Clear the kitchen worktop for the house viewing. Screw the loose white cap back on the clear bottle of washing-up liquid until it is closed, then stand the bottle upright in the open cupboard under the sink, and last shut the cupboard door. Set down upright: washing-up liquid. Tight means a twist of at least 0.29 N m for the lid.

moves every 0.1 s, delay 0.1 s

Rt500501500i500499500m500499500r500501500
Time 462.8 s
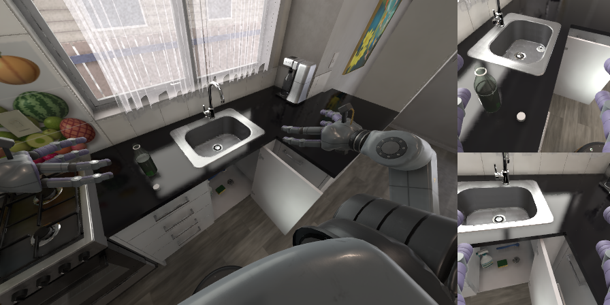C547 R571587363468538587591487539151t522413676i522587676m478587676r478413676e586624221 L394588329557539573580495440151t522588676i522412676m478412676r478588676e389624200

R493502501500498500500t500509500i500491500m500491500r500509500
R482505502499495499500t500512500i500488500m500488500r500512500
R469509504498492498500t500511500i500489500m500489500r500511500
R459512505498489497500t500507499i500490499m500490499r500510499
R453514506498487497500t500505500i500489500m500489500r500511500
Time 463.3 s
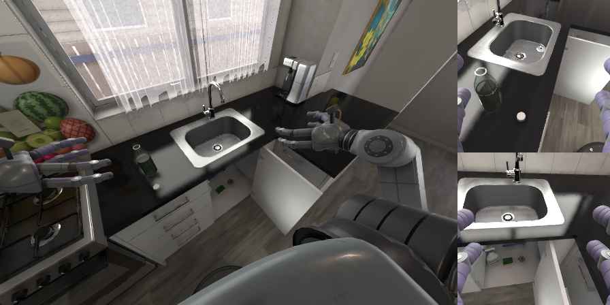C547 R560590365461541583587486547129t522426676i522574676m478574676r478426676e588624223 L394588329557539573580495440151t522588676i522412676m478412676r478588676e389624201

R451515506497486497500t500505500i500489500m500489500r500511500
R450514506497486497500t500506500i500488500m500488500r500512500
R451514507498486497500t500508500i500489500m500489500r500511500e517500533
R450514507498486497500t500508500i500489500m500489500r500511500e515500537
R450514507497486497500t500509500i500488500m500488500r500512500e515499542
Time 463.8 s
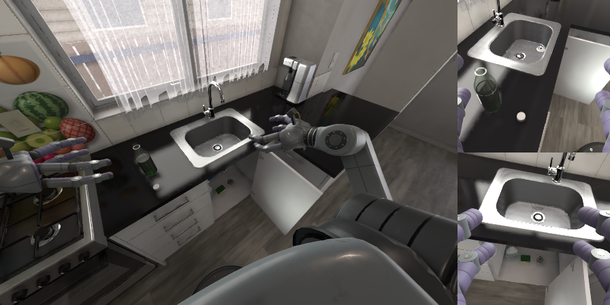C547 R533598368445547569571484568102t522436676i522557676m478557676r478443676e598623235 L394588329557539573580495440151t522588676i522412676m478412676r478588676e389624201

R450514506497486497500t500509500i500488500m500488500r500512500
R450515506497486497500t500509500i500488500m500488500r500512500
R450514506498485497500t500509500i500488500m500488500r500512500
R451514507498485497500t500510500i500495500m500495500r500505500
R451515506497486497500t500512500i500495500m500495500r500505500e497496550
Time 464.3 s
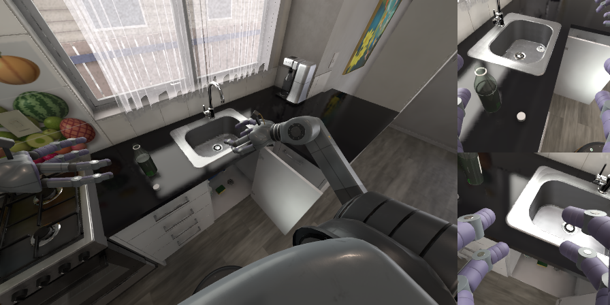C547 R504607371432554550549484585070t522450676i522539676m478539676r478461676e605621260 L394588329557539573580495440151t522588676i522412676m478412676r478588676e389624200

R450516504497486498500t500512500e490498548
R450517502498486498500t500503500i500492499m500492499r500508499e486499545
R451519501498486497500t500512497i500478494m500478494r500522494e481500542
R452520499498486497500t500505499i500494499m500494499r500506499e475502539
R452521498497486498500t500502500i500507501m500507501r500493501e470505534
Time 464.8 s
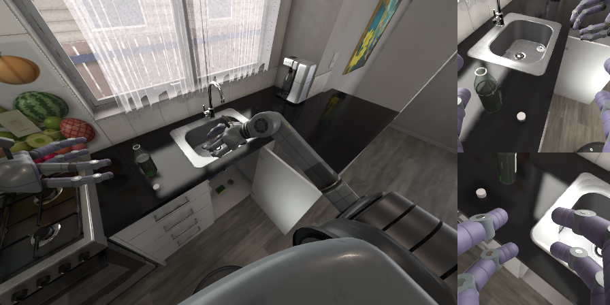C547 R477617372425560528525486596039t522466675i522524673m478524673r478476673e600620286 L394588329557539573580495440151t522588676i522412676m478412676r478588676e389624200

R452522496497486498500e466507530
R452523494498485497500t500498501e463507526
R453524492498486497500e461507523
R454525491498486497500e460506520
R455526490498486498500e460505517
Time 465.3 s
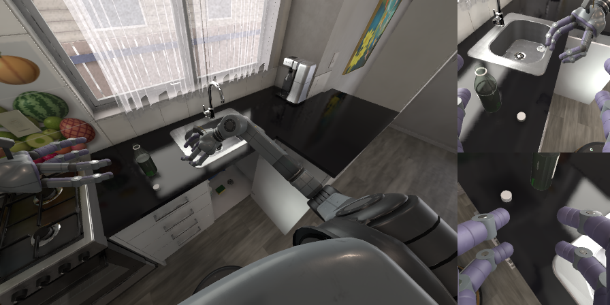C547 R451631369425565504498490600052t522465676i522536676m478536676r478465676e582623303 L394588329557539573580495440151t522588676i522412676m478412676r478588676e389624200

R456526489497486498500e459503515
R457527488497487497500e458502514
R457528488498487497500e457500512
R458528488498487497500e456498511
R459526488498488497500e456495510
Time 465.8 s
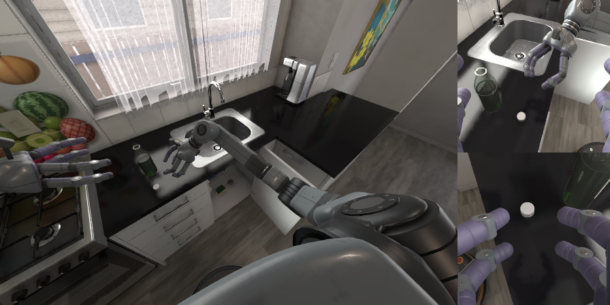C547 R425648361431569479468497595052t522465676i522536676m478536676r478464676e553624313 L394588329557539573580495440151t522588676i522412676m478412676r478588676e389624200

R465522490499490497500e462494508
R474516492499492498500
R486509495500495499500
R495503498
hold
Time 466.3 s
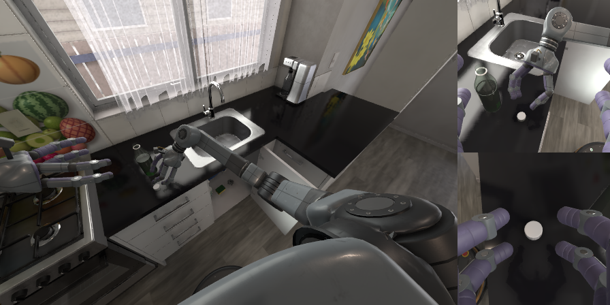C547 R413656357437571469456500590052t522465676i522536676m478536676r478464676e540621316 L394588329557539573580495440151t522588676i522412676m478412676r478588676e389624200

hold
R500501500t500501500
R494508497i500498500m500498500r500502500
R488515493t500506499i500491499m500491499r500509499
R485519490t500501500i500499500m500499500r500501500
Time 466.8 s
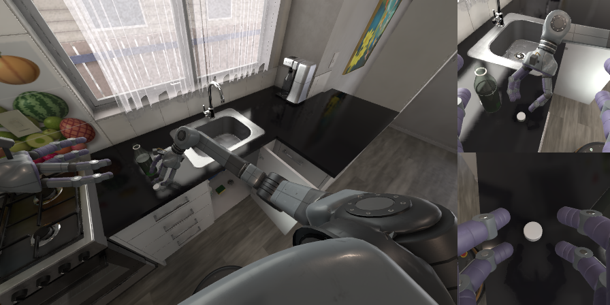C547 R411658357437571469456500590050t522466676i522535676m478535676r478465676e539621315 L394588329557539573580495440151t522588676i522412676m478412676r478588676e389624200

R485521490t500507498i500491498m500491498r500509498
R487518492t500499501i500501501m500501501r500499501
R491514495t500504499i500493499m500493499r500507499
R493512496t500498501i500503501m500503501r500497501
R494512496
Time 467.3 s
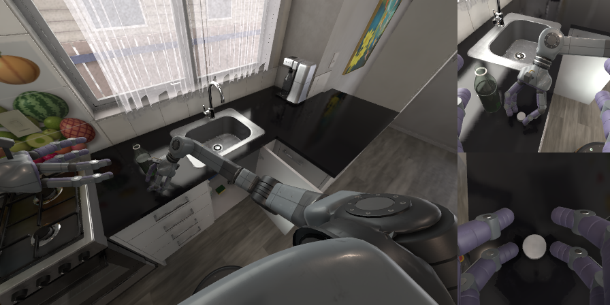C547 R404668353437571469456500590038t522470675i522528675m478528675r478472675e534622313 L394588329557539573580495440151t522588676i522412676m478412676r478588676e389624201

R496507498
hold
Rr500498501
Rt500504500i500497500m500498501r500502501
Rt500505500i500496500m500497501r500503501
Ri500496500m500496500
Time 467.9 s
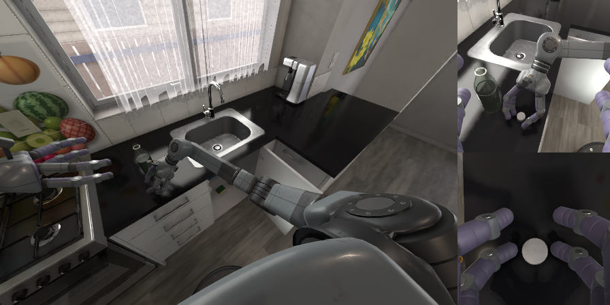C547 R403670352437571469456500590040t522471676i522530676m478529676r478470676e532622313 L394588329557539573580495440151t522588676i522412676m478412676r478588676e389624201

Rt500505500i500496500m500495500r500505500
Rt500505500i500496500m500495500r500505500
Rt500505500i500496500m500495500r500505500
Rt500505500i500496500m500495500r500505500
Rt500504500i500496500m500495500r500506500
